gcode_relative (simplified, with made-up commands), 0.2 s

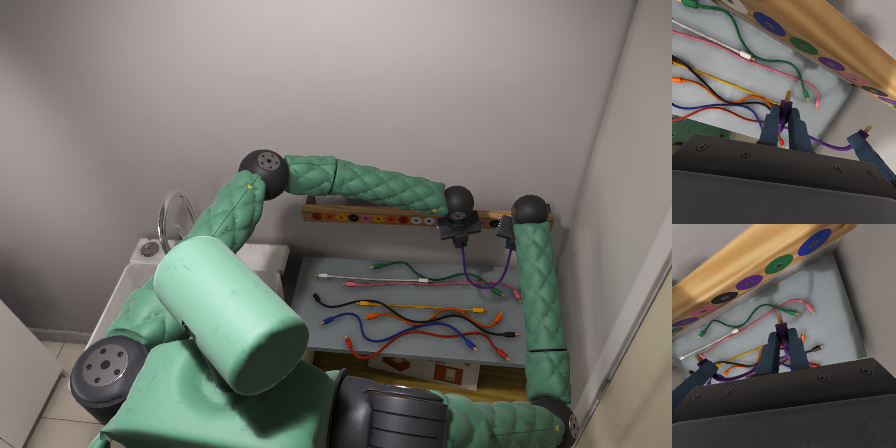R 825 -451 268, 28 9 -96, -14 -98 -13, 14. L 814 -308 271, 19 -8 -98, 28 -95 14, 14. Camera -262 -316 1534, 64 22 -73, 21 -97 -11

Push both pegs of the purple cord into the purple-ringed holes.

T1 G91 G1 X19.3 Y2.6 Z4.8 A0.7 B-0.2 C6.6 S0.1
T2 G91 G1 X20.8 Y-11.0 Z5.0 A-0.5 B-0.2 C-7.1 S0.4
